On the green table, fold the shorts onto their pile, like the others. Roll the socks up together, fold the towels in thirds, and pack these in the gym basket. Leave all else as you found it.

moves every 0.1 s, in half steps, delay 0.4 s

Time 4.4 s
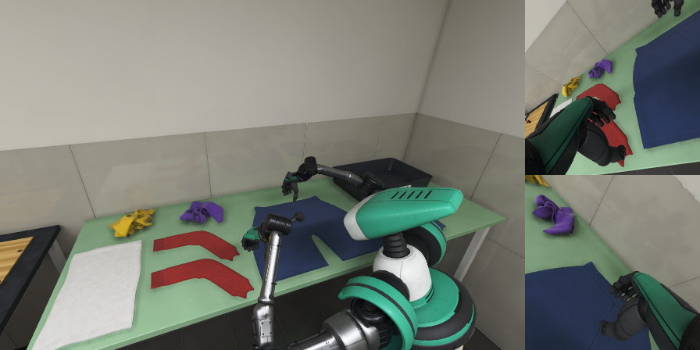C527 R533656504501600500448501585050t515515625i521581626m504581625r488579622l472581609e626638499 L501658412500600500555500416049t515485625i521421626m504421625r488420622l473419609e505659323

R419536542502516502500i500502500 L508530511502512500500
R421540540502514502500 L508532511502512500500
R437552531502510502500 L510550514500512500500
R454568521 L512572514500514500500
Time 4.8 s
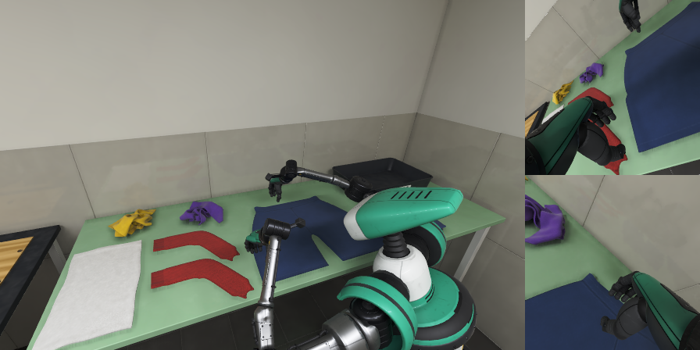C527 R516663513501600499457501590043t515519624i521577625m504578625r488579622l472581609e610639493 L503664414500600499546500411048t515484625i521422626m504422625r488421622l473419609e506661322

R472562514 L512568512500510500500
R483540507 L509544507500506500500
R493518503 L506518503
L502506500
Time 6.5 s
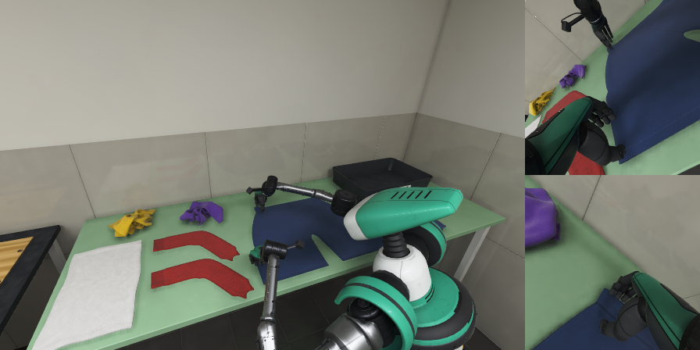C527 R499685522500600501465499594047t515516624i521578625m504578625r488579622l472581609e591649477 L505686419500600501535501406048t515484625i521422626m504422625r488421622l473419609e509665315

R500504500 L500506500
R502506500 L502506500
R502506500 L502506500
R500506500 L502506500
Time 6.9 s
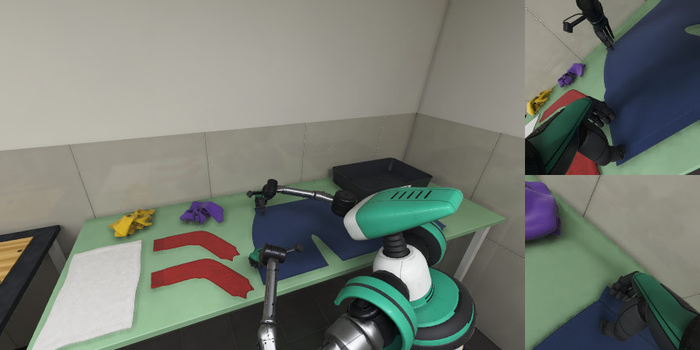C527 R500689523499600502466498594047t515516624i521578625m504578625r488579622l472581609e592650479 L505689420500600502535502406048t515484625i521422626m504422625r488421622l473419609e510666314

R500506500 L500506500
R500506500
Rm500500501
Rt499499501
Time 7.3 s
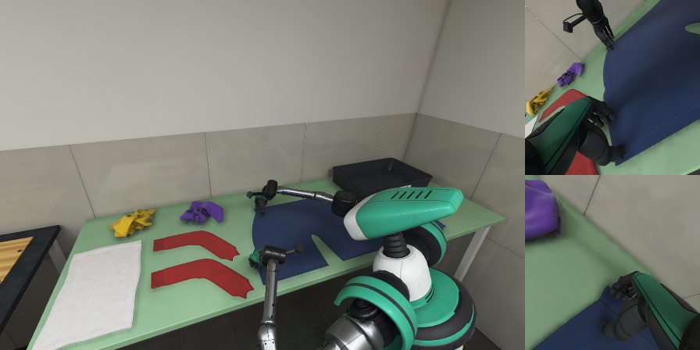C527 R500690523499600502466498594047t516516624i521578625m504578625r488579622l472581609e592651479 L505691420500600502535502406048t515484625i521422626m504422625r488421622l473419609e510666314

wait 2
R500508500 Li500501499
Rm500501500
Rt498498500 Lt501501500
hold
Li500499501
hold
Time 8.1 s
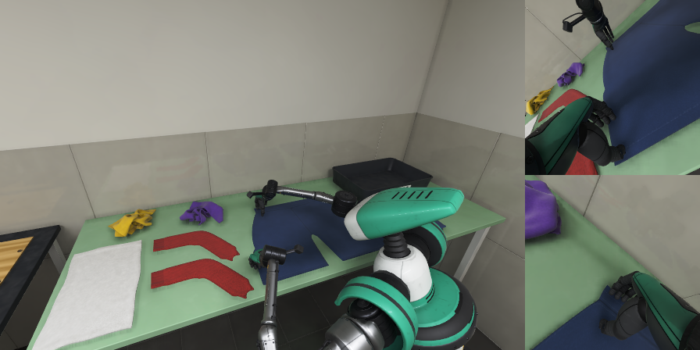C527 R500690522499600502466498594047t516516625i521578625m504578626r488579622l472581609e592651479 L505691420500600502535502406047t515484624i521422625m504422625r488421622l473419609e510666314

Rt499505500i500495500m500495500r500495500l500495500 L500506502t500496500i500505500m500505500r500505500l500505500
R500506498t500505500 L499506504
R501506496i500495500m500495500r500495500l500495500 L499504506i500505500m500505500r500505500l500505500
R501506496t500505500i500495500m500495500r500495500l500495500 L497504508t501496500i500505500m500505500r500505500l500505500
R501506494t500505500i500495500m500495500r500495500l500495500 L497506508t501496500i500505500m500505500r500505500l500505500
R503506494t500505500i500494500m500495500r500495500l500495500 L497506506t501496500i500505500m500505500r500505500l500505500
R503506494t500506500i500494500m500495500r500495500l500495500 L497504506t500495500i500505500m500505500r500505500l500505500
R503506496t500506500i500494500m500495500r500495500l500495500 L495506505i500505500m500506500r500505500l500505500
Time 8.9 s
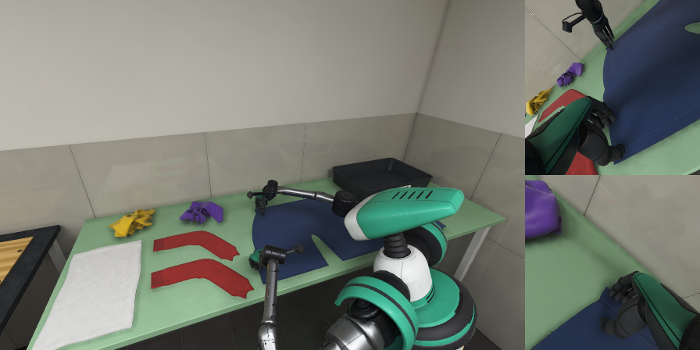C527 R500690522499600502466498594040t515519625i521574626m504574625r488574622l472576609e592651479 L505691420500600502535502406041t514483624i521426625m504426625r488426622l473424609e510666315

R501508496t500506500i500494500m500495500r500495500l500495500 L495506507t500495500i500506500m500506500r500505500l500505500
R501508496t500507500i500494500m500495500r500495500l500495500 L497506506t500495500i500506500m500506500r500505500l500505500
R501506496t500507500i500493500m500494500r500495500l501495500 L497506506t501495500i500506500m500506500r500505500l500505500
R503508496t500508499i500493499m500494499r500494500l501495500 L497506506t501495500i500507500m500506500r500505500l500505500
